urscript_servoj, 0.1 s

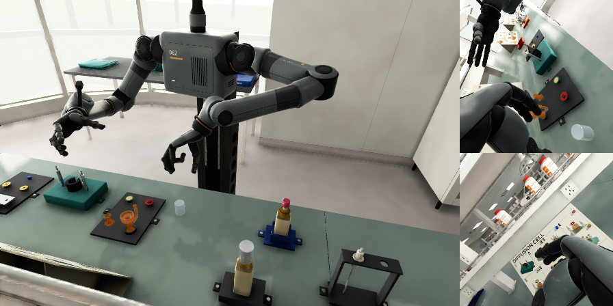R joints 7 33 -9 104 -96 32 -139, 582 -88 305, 19 97 -13, 98 -20 -6, 96, tips 17 -13 122, 29 106 124, 6 107 125, -18 107 121. L joints 24 85 -37 127 -108 39 156, 450 162 179, 34 15 -93, -39 92 0, 54, tips 16 -12 124, 27 -82 125, 6 -82 125, -13 -40 67. Torso joints 763. Camera 1027 576 669, -78 -34 -52, -41 91 3
servoj([0.1256, 0.5801, -0.1504, 1.8186, -1.6727, 0.5617, -2.4342]) # right
rq_move(0) # right
set_thumb([0.017, -0.013, 0.122]) # right
set_index([0.029, 0.106, 0.124]) # right
set_middle([0.006, 0.107, 0.125]) # right
set_ring([-0.018, 0.107, 0.121]) # right
servoj([0.4228, 1.4794, -0.6479, 2.2113, -1.8868, 0.6844, 2.7295]) # left
rq_move(112) # left
set_thumb([0.016, -0.012, 0.124]) # left
set_index([0.027, -0.082, 0.125]) # left
set_middle([0.006, -0.082, 0.125]) # left
set_ring([-0.013, -0.040, 0.067]) # left
set_torso([0.763])

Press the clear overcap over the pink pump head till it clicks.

servoj([0.1258, 0.5794, -0.1507, 1.8182, -1.6716, 0.5618, -2.4356]) # right
servoj([0.3935, 1.3522, -0.7218, 2.1616, -2.0579, 0.6665, 2.7253]) # left
set_thumb([0.017, -0.012, 0.124]) # left
set_index([0.026, -0.082, 0.125]) # left
set_middle([0.006, -0.083, 0.124]) # left
